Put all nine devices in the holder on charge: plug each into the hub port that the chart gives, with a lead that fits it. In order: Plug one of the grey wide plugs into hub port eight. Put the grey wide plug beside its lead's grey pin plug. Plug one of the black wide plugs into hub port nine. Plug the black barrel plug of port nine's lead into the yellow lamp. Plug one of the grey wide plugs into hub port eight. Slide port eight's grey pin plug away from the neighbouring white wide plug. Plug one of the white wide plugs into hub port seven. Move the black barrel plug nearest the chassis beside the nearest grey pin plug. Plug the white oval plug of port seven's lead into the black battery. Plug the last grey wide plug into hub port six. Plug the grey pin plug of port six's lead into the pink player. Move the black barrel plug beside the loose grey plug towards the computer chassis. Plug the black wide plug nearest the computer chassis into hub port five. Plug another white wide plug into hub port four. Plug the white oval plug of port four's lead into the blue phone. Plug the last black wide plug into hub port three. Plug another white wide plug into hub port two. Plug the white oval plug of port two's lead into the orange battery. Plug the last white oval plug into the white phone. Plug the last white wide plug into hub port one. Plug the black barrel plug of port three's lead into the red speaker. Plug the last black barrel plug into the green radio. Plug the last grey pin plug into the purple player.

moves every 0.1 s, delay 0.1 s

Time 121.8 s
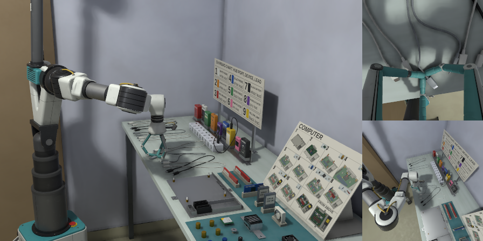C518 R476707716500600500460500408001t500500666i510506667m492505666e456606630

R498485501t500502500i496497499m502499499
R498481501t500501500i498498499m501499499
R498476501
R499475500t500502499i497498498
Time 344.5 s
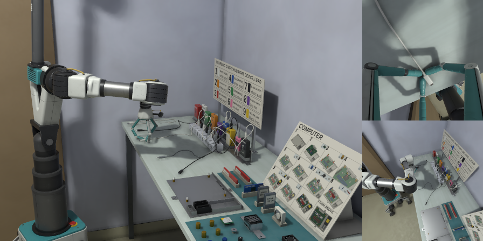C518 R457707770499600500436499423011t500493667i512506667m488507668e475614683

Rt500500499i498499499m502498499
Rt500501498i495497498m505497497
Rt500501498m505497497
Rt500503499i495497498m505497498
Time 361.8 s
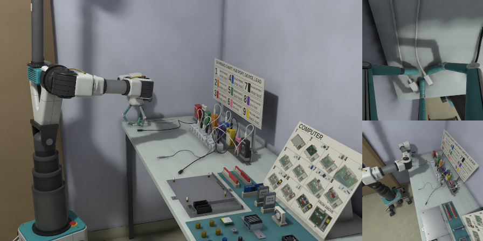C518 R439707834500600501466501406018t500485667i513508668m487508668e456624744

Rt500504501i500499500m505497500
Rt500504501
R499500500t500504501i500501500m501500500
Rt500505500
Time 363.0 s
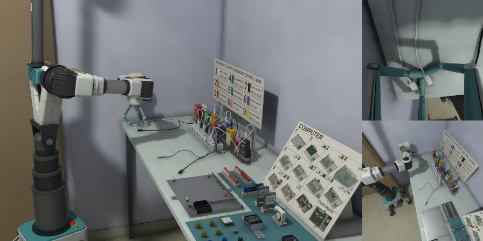C518 R439707834500600500466500406004t500496665i511505666m491504666e456624744

R499499500m506498498
R499500500
hold
R499501500
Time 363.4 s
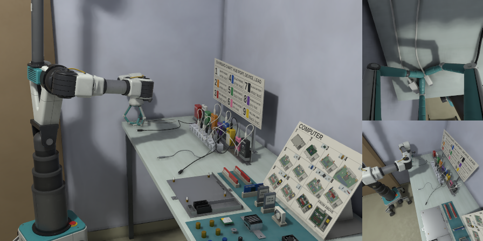C518 R439707834500600500466500406004t500497665i511505667m492503667e456624744

hold
hold
R499496500
R499492500
R499486500
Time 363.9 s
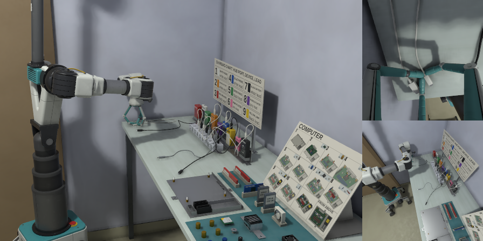C518 R439707834500600500466500406004t500497665i511505667m492503667e456624744

R498481500
R498476500
R499475500
R499481500
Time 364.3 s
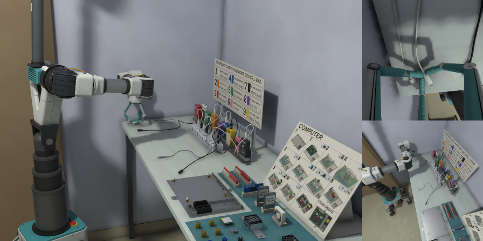C518 R439703834500600501466501406004t500497665i511505667m492503667e456622744

R499489500
hold
hold
hold
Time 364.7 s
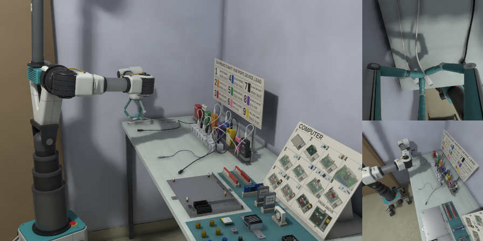C518 R439698834500600500466500406004t500497665i511505667m492503667e457620744

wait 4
R498498500
hold
hold
R503485501500501499500
R508471502501501497500
R517456502503503493500
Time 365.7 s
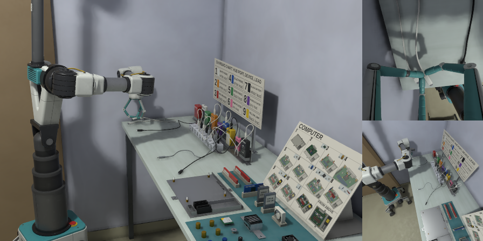C518 R439697834500600500466500406004t500497665i511505667m492503667e457619744

R525450502504505489500t500502500m505499498e506470495
R535448502506508485500i495498498e508467490
R542451502508509483500
R546456501509510481500
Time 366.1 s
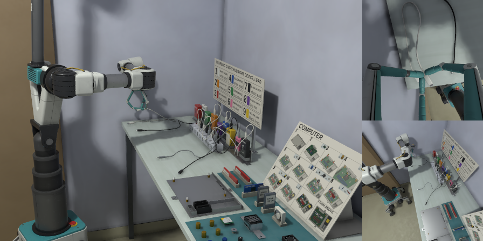C518 R447682835511599504462508408004t500497666i511505667m492503667e459610742

R548461501510510480500i494498497
R550466501510510480500
R550470501511510480500
R550475501512509480500
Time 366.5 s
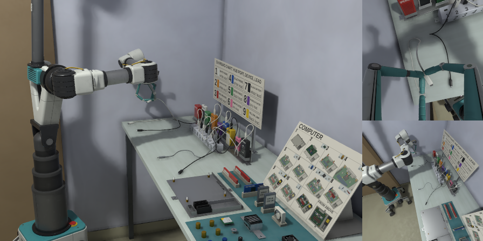C518 R465669836532594512456526414004t500497666i511505667m492503667e462603737

R550477501513509481500
R550480501513508481500
R551482501513508481500
R552485502514508481500
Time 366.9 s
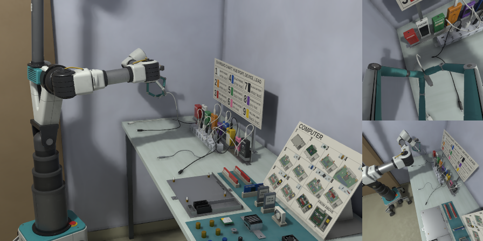C518 R483660837553583520455547424004t500497666i511505667m492503667e464601733

R554488502515508481500
R555490502515507481500
R557493502515506481500
R560495502516505481500e505516490
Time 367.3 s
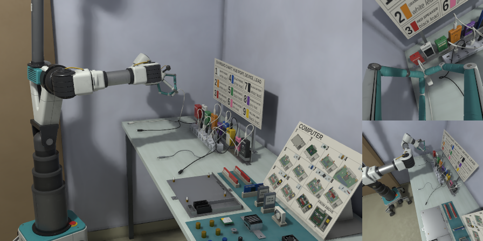C518 R502655838571566526461567437004t500497666i511505667m492503667e466604729

R562499503516505481500
R564505504515504482500
R564510505514503484500
R559517505511502487500
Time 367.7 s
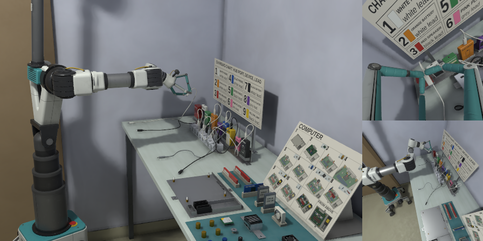C518 R524653839584545530472583452004t500497666i511505667m492503667e467609726

R551521506507500490500
R538521506
R525519506
R513512503501500498500
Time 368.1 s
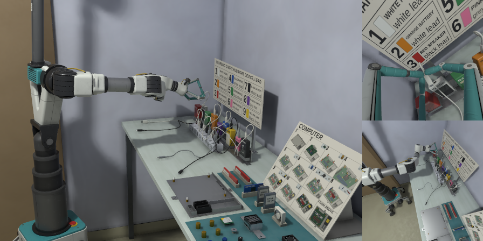C518 R542659841589532532482590460004t500497666i511505667m492503667e466618728

hold
hold
R499499500
R499499500
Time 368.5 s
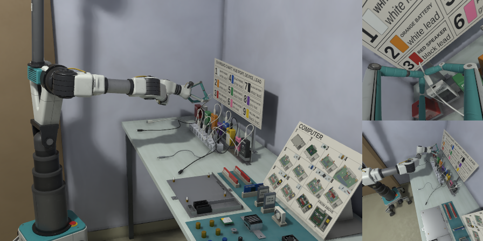C518 R546662842590530533484591461004t500497666i511505667m492503667e465621730

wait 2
R498499499
R498501498500501500500
R499503498
R500504500
R500504501500501500500
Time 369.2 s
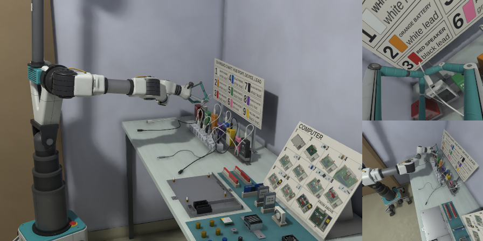C518 R546663841590530532483591461004t500497666i511505667m492503667e465621730

R500503502
R501503502
R501502503
R500503502
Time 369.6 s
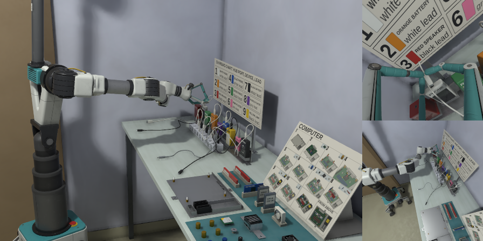C518 R547665842590530531483591461004t500497666i511505667m492503667e464622731

R499502502
R498502501
R498502500
R498502500
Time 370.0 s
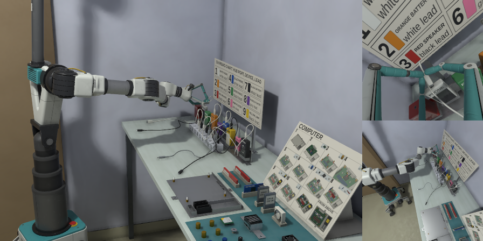C518 R547666842590530531483591461004t500497666i511505667m492503667e463623732

Ri494498498
hold
hold
R497501500498500501500
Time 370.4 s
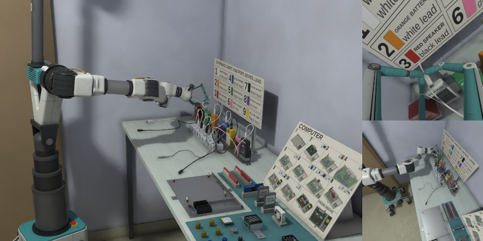C518 R547666842590531531483591461003t500497666i511505667m492502667e463623732

R495500501495501502500
R493500501492501503500m506500498
R491500502490501504500i493499497
R491500501489501505500
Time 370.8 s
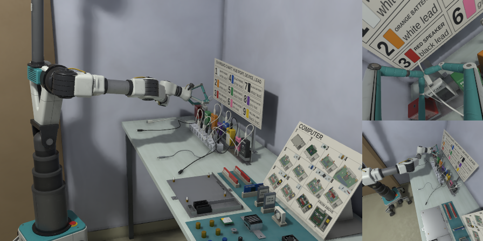C518 R547666842589534530481589458004t500497666i512504667m492502667e463622734

R490500502490502505500m506500497
R490501502490502505500t500503499i493499497m506499497e492491515
R491502501490502505500t500503498i492498497m507499496
R494503500490502505500
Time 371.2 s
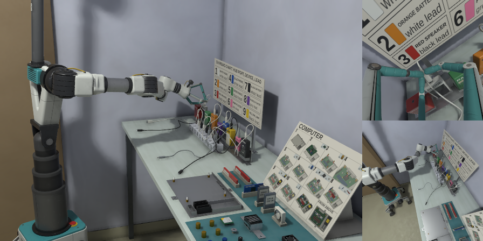C518 R544667842588541524475582449003t500497666i512503667m492502668e461619737

R495505500
R496507499
R497508499498500501500
R498510498
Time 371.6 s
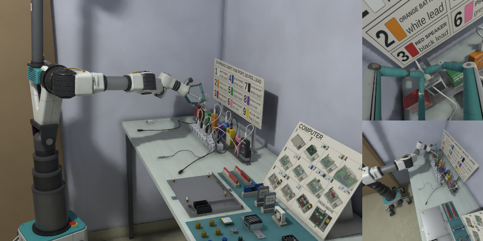C518 R543667842586547519471577443003t500497665i513502667m493501667e459617740

R498511498
R498512498
R498513498
R499514499
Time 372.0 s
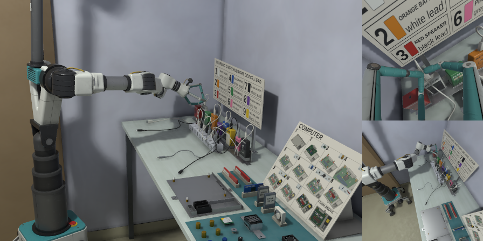C518 R542668842586547519471576442003t500496665i513501667m493500667e459618741

hold
hold
hold
hold
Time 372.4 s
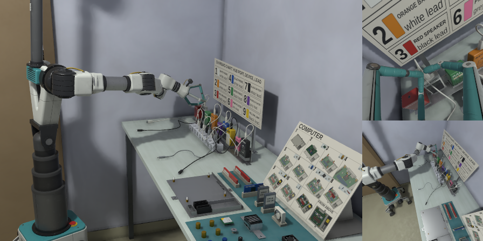C518 R542669842586547519471576442004t500496665i513500667m493499667e459618741

hold
Rt500505499m506501497
hold
hold
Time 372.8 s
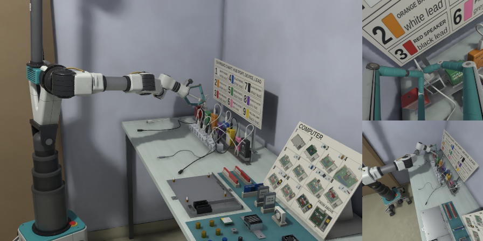C518 R542669842586547519471576442004t500495665i513500667m492500667e459618741

hold
hold
hold
hold
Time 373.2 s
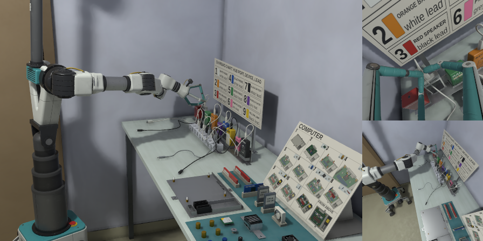C518 R542669842586547519471576442005t500495666i513500667m492500667e459618741

hold
hold
hold
hold
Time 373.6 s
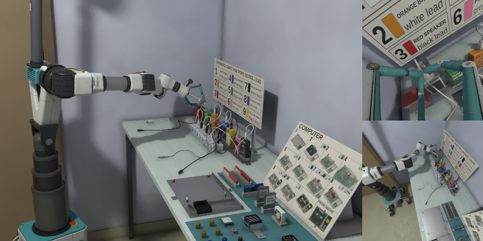C518 R542669842586547519471576442005t500495666i513500667m492500667e459618741

hold
R499505500t500504499i492500497m505501497
R498501500t500498500i496502498m501504498
R498500501t500490502i501505500m495507500
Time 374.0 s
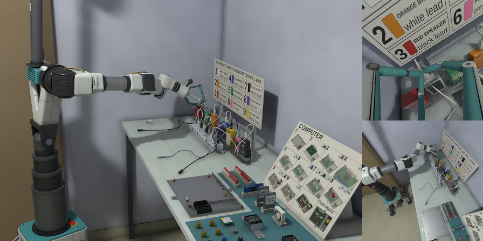C518 R542669842586547519471576442005t500495666i513500667m492500667e459618741

Rt500487502i503507500m493508501
R498499500t500488502i504507501m493507502
R497498500t500495500i503508502m496503501
Rt500499500i502508502
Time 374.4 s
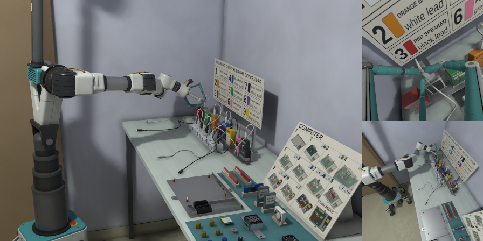C518 R542669842586548519471576442021t500483668i516502666m486508667e459618741

R497498498i500508502
R495496498i498502500
R493495498i498499500
R491495498
